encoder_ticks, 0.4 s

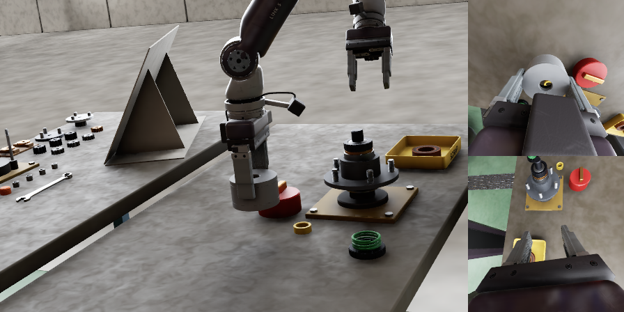R joints 5 23 40 99 63 45 25, 387 -76 190, -4 64 -77, 100 5 0, 60. L joints 14 55 22 65 0 38 -14, 538 311 101, 1 0 -100, 1 -100 0, 83. Torso joints 778. Base. Camera 115 1550 520, 33 -90 -27, -94 -31 -12
2109,2308,2504,3180,2766,2565,2333,60,2212,2670,2301,2782,2050,2478,1886,83,778,0,0,2048

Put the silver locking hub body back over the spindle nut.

2109,2308,2504,3180,2767,2565,2333,60,2164,2439,2355,2982,2049,2459,1934,72,779,0,0,2048
